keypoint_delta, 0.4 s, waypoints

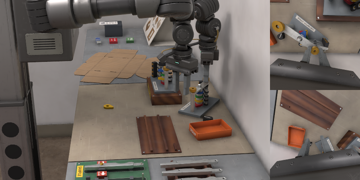R 154 592 1485, 0 100 0, -69 0 73, 36. L 270 618 1672, 0 100 0, 15 0 99, 25. Base. Camera 730, -1 37 93, 100 2 0

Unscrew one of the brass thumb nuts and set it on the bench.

R500502500499500500499500500 L501500501475500485525500512 B500500500
